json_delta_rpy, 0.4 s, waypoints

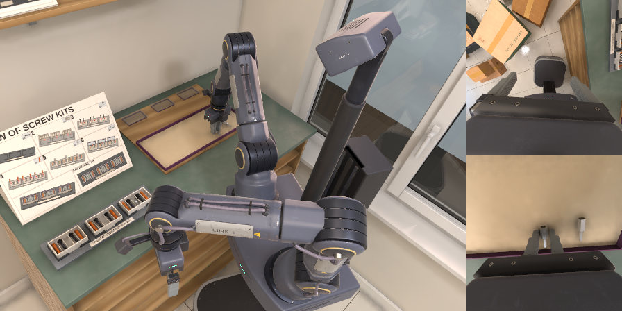R 39 -599 25, 0 1 -100, -90 -43 0, 21. L 429 117 319, 0 0 -100, 0 -100 0, 110. Base. Camera 535 535 1135, -33 -62 -71, -93 34 13

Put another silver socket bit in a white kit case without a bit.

{"right": {"position": {"x": 0.0, "y": 0.0, "z": 0.1}, "grip": 0.11}, "left": {"rotation": {"roll": -0.1, "pitch": 0.0, "yaw": 0.0}}, "base": {"forward": 0.0, "left": -0.1, "turn_left": 0.0}}
